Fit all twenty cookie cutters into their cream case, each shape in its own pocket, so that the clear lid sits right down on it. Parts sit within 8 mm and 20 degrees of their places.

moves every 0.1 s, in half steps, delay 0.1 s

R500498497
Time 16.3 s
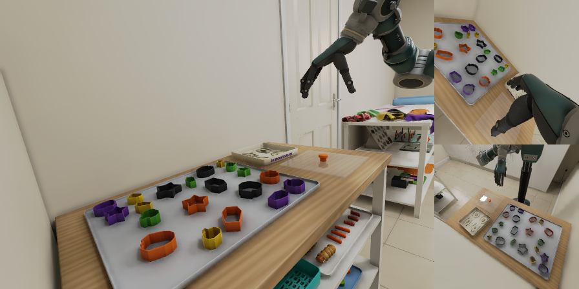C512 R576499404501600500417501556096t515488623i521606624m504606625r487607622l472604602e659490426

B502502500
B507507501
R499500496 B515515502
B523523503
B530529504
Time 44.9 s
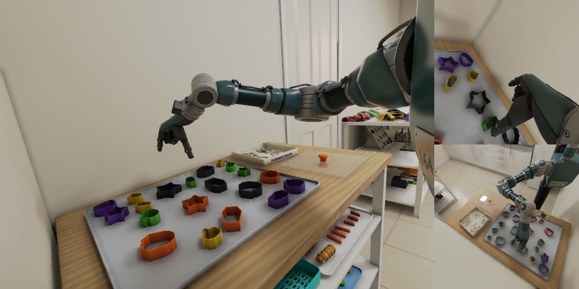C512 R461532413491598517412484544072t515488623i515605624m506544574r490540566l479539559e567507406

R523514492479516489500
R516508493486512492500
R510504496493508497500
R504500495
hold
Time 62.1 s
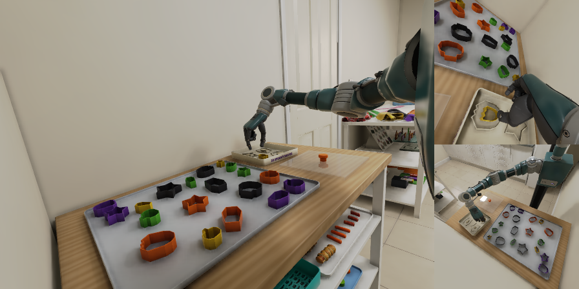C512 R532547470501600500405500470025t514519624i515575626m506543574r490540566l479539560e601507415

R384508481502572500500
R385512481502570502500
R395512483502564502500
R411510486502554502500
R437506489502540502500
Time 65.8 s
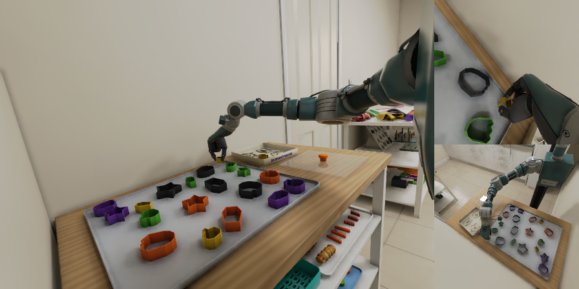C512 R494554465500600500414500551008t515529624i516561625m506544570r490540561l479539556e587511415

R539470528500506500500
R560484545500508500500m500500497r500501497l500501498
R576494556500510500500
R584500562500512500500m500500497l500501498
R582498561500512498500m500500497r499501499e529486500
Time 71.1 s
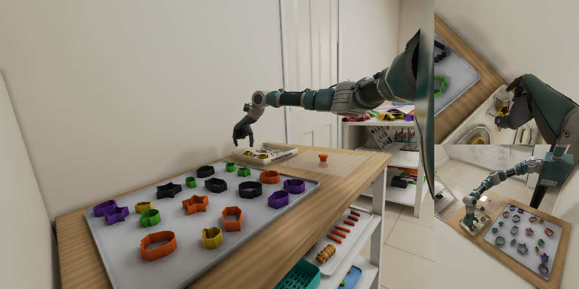C512 R522548486500600499423500563043t515507624i515586626m506544573r490541563l479540558e600507415

R426494403500488500500r500500502e494506499
R421498396500486500500e484508501
R419500396500484500500
R419498396500484500500
R419498396500486500500
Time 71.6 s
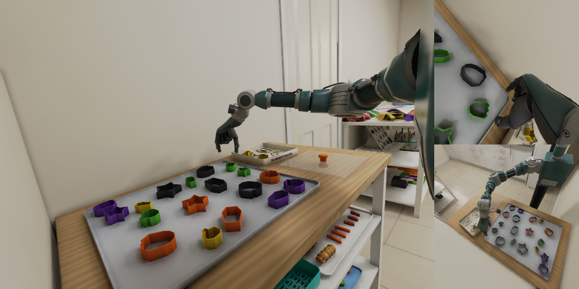C512 R501547461500600500415500553043t515507624i515586626m506544574r490541566l478539559e598508415

R419498396500486500500
R418498398500484500500
R418498398500484500500e442508496
R418498398500484500500e436502495
R420498398500486500500
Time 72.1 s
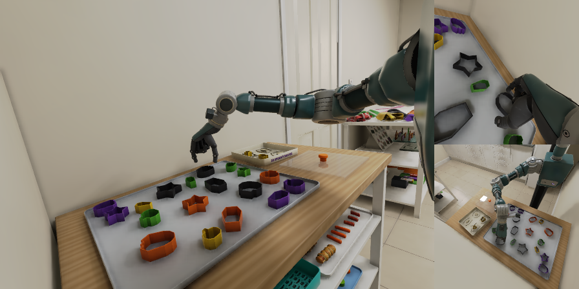C512 R479547434500600500408500540043t515507624i515586626m506544574r490541566l478539559e584511415

R421500396500486500500
R419500396500484502500
R418504398500484502500
R420512400500486500500
R422520401500486500500e419508465
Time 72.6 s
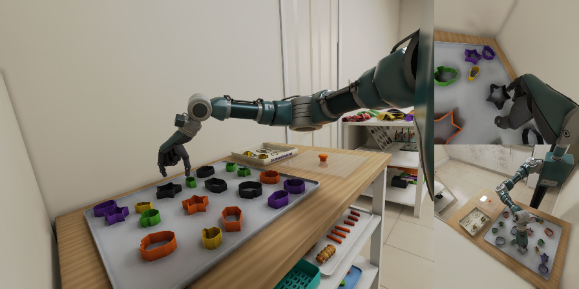C512 R457548407500600500404500527043t515507624i515586626m506544574r490541566l478539559e563514410

R430522411500488502500e429506465
R442520423502490502500
R458514445502492500500
R475510464500494500500
R489504484
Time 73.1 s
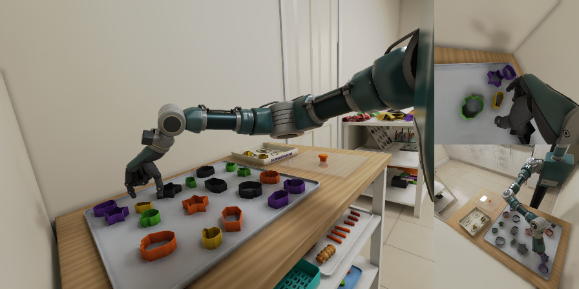C512 R441553387501600500402500518043t515507624i515586626m506544574r490541566l478539559e546515401

R497500493
hold
hold
hold
R494512499t500504500i500497500
R490524500
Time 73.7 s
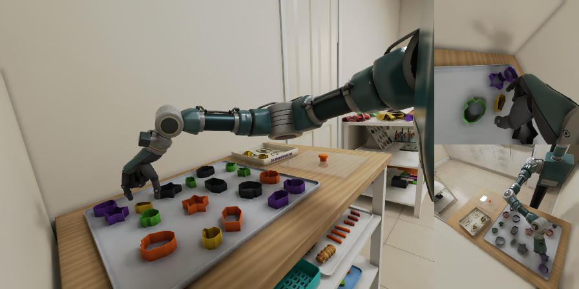C512 R440554386500600500401500517043t515507624i515586626m506544574r490541566l478539559e544516400

R492528498t500504500i500497500
R496522497t500504500i500496500
R500514498
R500508498t500503500i500496500
Rt500503500i500495500
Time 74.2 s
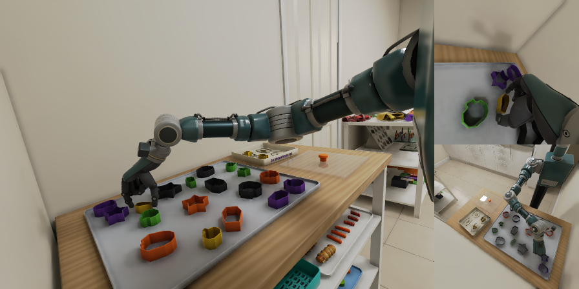C512 R438559386500600500401500517035t515512624i515581626m506544574r490541566l478539559e543518398

Rt500503500i500495500
Rt500504500i500494500
Rt500504500i499494500
Rt500504500i499494500
Rt500502500i500497499
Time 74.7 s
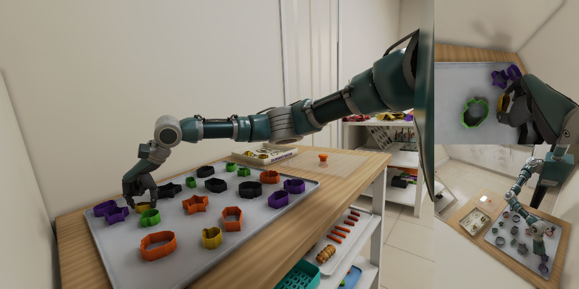C512 R438560387500600500401500517028t515517625i515574626m506544574r490541566l478539559e543519398

Rt500506499i501493498m500500499r500500499l501500499
Rt501511498i502489497m501500497r500500497l501500497
R500500500t501512498i501488498
Rt501513498m500500497r500500497
Rm500500497r500500497l501500498
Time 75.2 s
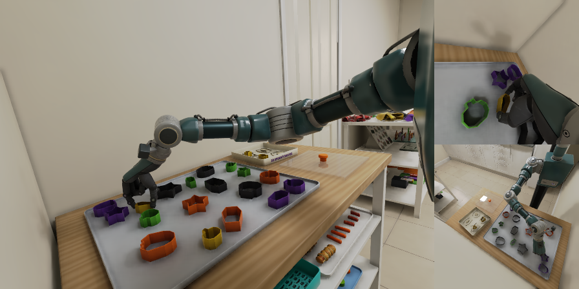C512 R438560387500600500401500517026t515517624i515572625m507544571r490541563l479539557e543519398

Rm500500497l501501498
Rt500512498m500500497r500500497l500500498
Ri502488498m500500497l500500498
R501492496m500500497r499500497l500500498
R501476496
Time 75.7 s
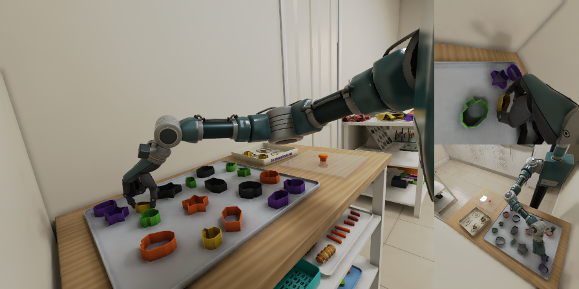C512 R438560387500600500401500517025t515518624i515573625m506544567r491540559l479539554e543519398

R502458500m500501497r500501498l500501498
R505444503
R516446513500504500500
R533462531500508500500r499501499l500501499
R553478553500512500500e549490532
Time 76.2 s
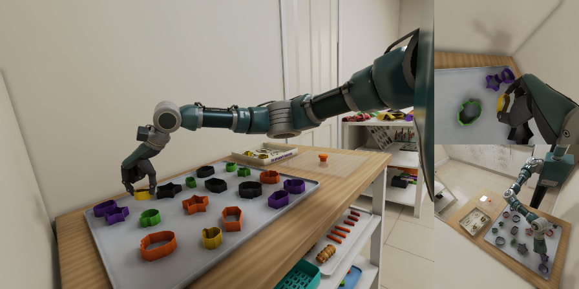C512 R440549388500600500402500518026t515518624i516573626m506545563r491541557l479541551e544514400

R573492574500518500500e571492541
R585498586500520500500
R588500591500522500500
R587500593500522500500
R589500593500522498500
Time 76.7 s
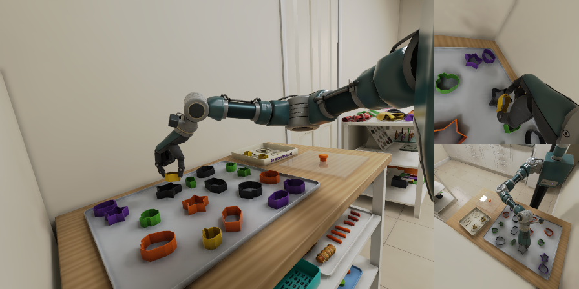C512 R459547409499600500406499534026t515518624i516573626m506545563r490542556l478541551e563513410

R589500593500522498500
R589498593500522498500e581486514
R589500593500520500500e580484510
R587498593500520500500e576486505
R589500593500522498500
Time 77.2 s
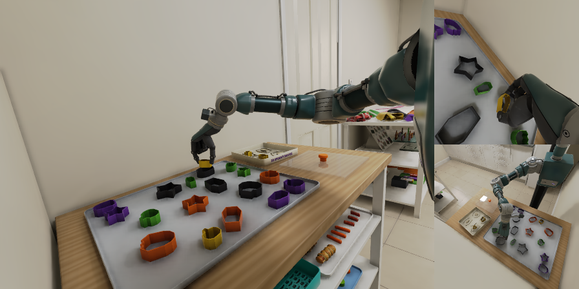C512 R483547435499600500415500552026t515518624i516573626m506545563r490542556l478541551e586511415

R589500593500522498500
R589500593500522500500
R587498593502522500500
R587498593502522500500
R589498593500522500500e535482497
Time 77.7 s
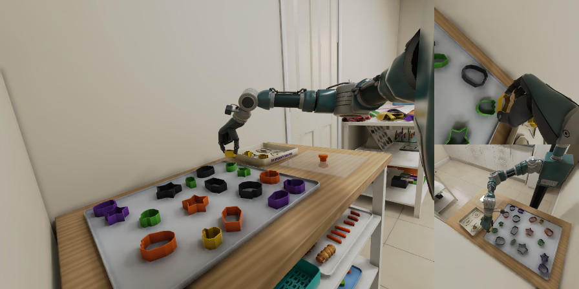C512 R508547461500600500427500568026t515518624i516573626m506545563r490542556l478541551e603508414

R589498593500522500500
R589498595502522498500
R587498593502522498500
R586498589500520500500
R578498581500518500500
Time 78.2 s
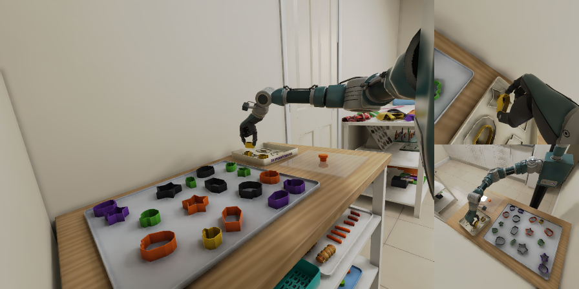C512 R532547488500600500443500582026t514518624i516573626m506545563r490542556l478541551e609505414

R567500571502518500500
R552502555502514498500
R539506540502510498500t502511498r500501500
R524514523
R513516509502504500500
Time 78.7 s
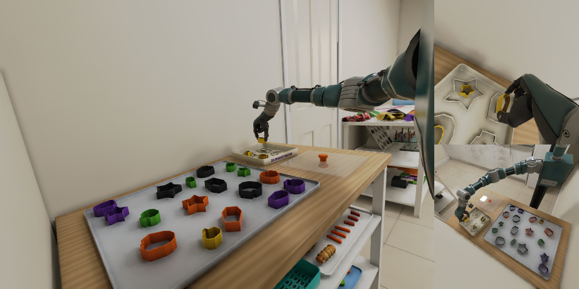C512 R549548506500600500455500589026t515518624i516573626m506545563r490542556l478541551e606504415

R506514501
R500510498
R499506496
hold
hold
